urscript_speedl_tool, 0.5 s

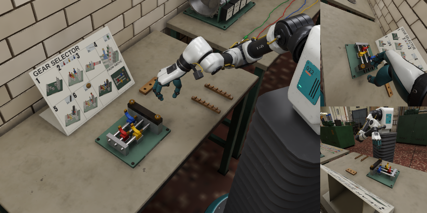R 39 894 921, 1 100 0, -99 1 -12, 34, tips 15 22 124, 24 71 125, 6 72 126, -10 40 66, -22 39 59. Base. Camera 1954, 1 72 69, 100 -1 0

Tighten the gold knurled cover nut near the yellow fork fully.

halt
